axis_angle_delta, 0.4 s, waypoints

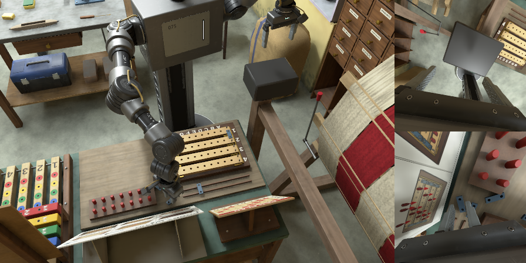R 670 -313 44, 0 0 -100, -93 -37 0, 26. L 409 264 395, 0 0 -100, -2 -100 0, 110. Base. Camera 1230 -436 1129, -58 25 -78, 42 91 -2

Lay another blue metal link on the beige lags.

right position: 0.0 -0.4 -2.1
left position: 0.0 0.0 0.0
base: 0.0 0.0 0.0
